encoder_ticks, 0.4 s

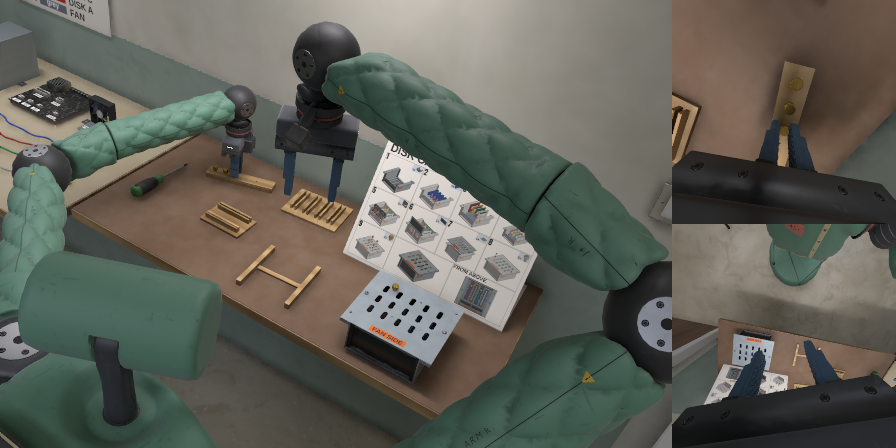R joints 150 31 -96 112 -34 95 -128, 430 -2 482, 0 -1 -100, -47 88 0, 54. L joints 89 54 -83 75 87 -96 -50, 902 528 33, 0 0 -100, 94 33 0, 13. Torso joints 505. Base. Camera -243 -410 1034, 70 37 -61, 55 -82 13
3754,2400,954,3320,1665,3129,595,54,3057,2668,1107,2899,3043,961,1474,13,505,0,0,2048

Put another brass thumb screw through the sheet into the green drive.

3753,2401,953,3322,1664,3128,596,54,3072,2658,1111,2963,3056,942,1666,0,507,0,0,2048
